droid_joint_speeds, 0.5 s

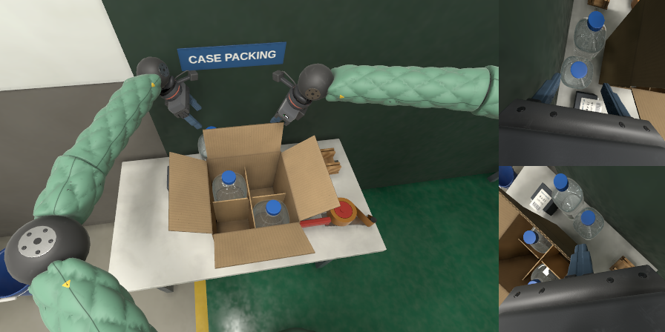R joints 119 28 -116 95 -70 53 10, 866 3 394, 27 32 -91, 77 -64 0, 0. L joints 103 36 -106 64 -50 78 -74, 983 243 345, -6 -47 -88, -99 12 0, 76. Torso joints 626. Camera 344 235 1014, 51 -15 -85, -24 -97 3

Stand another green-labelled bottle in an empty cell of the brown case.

[0.00, 0.00, 0.00, 0.00, 0.00, 0.00, 0.00, 1.00, -0.02, 0.00, -0.02, -0.01, -0.01, -0.04, 0.00, 0.31, -0.001]
